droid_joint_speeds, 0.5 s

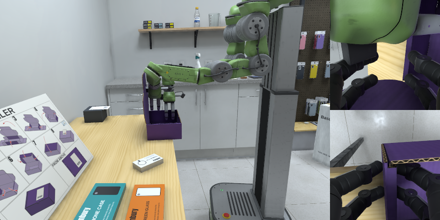R joints -34 -1 63 36 44 -120 -23, 474 81 34, -1 7 -100, -14 99 7, 7, tips 19 -9 144, 18 14 144, -18 14 144, -18 -7 143. L joints 7 -13 83 29 80 -116 -45, 552 91 123, 12 -65 -75, -11 74 -67, 37, tips 18 37 150, 18 -16 146, -18 -17 147, -18 36 150. Torso joints 722. Base. Camera 328 1283 404, 14 -96 -26, -99 -13 -4

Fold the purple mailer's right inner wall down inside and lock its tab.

[0.04, 0.26, -0.18, -0.13, -0.04, 0.07, -0.09, 0.96, -0.002, -0.002, 0.001, 0.000, 0.004, 0.002, 0.000, 0.002, 0.002, 0.000, -0.003, 0.002, 0.24, -0.12, 0.28, 0.03, -0.20, -0.38, 0.17, 0.70, 0.002, -0.018, -0.008, 0.000, -0.025, 0.000, 0.000, -0.024, 0.000, 0.000, -0.018, -0.007, 0.001, 0.000, 0.000, 0.000]
